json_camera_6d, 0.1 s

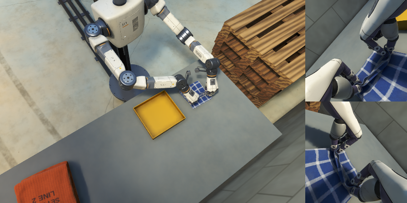R 270 -9 1295, 2 42 91, 88 42 -21, 0, tips 15 38 125, 26 48 125, 9 51 127, -10 43 56, -22 41 51. L 380 -62 1316, -2 44 90, -13 -89 43, 0, tips 14 -39 125, 19 -52 126, 4 -51 126, -13 -47 121, -28 -49 109. Base. Camera 2006, 2 -40 -91
{"right": {"position": [0.270, -0.009, 1.295], "rotation": [0.475, -0.802, 0.361, 0.880, 0.425, -0.213], "gripper": 0.000, "thumb": [0.015, 0.038, 0.125], "index": [0.026, 0.048, 0.125], "middle": [0.009, 0.051, 0.127], "ring": [-0.010, 0.043, 0.056], "little": [-0.022, 0.041, 0.051]}, "left": {"position": [0.380, -0.062, 1.316], "rotation": [-0.991, 0.114, -0.074, -0.135, -0.891, 0.434], "gripper": 0.000, "thumb": [0.014, -0.039, 0.125], "index": [0.019, -0.052, 0.126], "middle": [0.004, -0.051, 0.126], "ring": [-0.013, -0.047, 0.121], "little": [-0.028, -0.049, 0.109]}, "base": [0.000, 0.000, 0.000]}

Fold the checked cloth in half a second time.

{"right": {"position": [0.271, -0.006, 1.296], "rotation": [0.475, -0.799, 0.370, 0.880, 0.427, -0.207], "gripper": 0.000, "thumb": [0.018, 0.062, 0.115], "index": [0.021, 0.038, 0.121], "middle": [0.005, 0.039, 0.119], "ring": [-0.010, 0.043, 0.056], "little": [-0.021, 0.041, 0.051]}, "left": {"position": [0.381, -0.060, 1.318], "rotation": [-0.991, 0.116, -0.069, -0.135, -0.893, 0.430], "gripper": 0.000, "thumb": [0.018, -0.063, 0.116], "index": [0.019, -0.037, 0.120], "middle": [0.004, -0.045, 0.123], "ring": [-0.013, -0.048, 0.121], "little": [-0.028, -0.049, 0.109]}, "base": [0.000, 0.000, 0.000]}
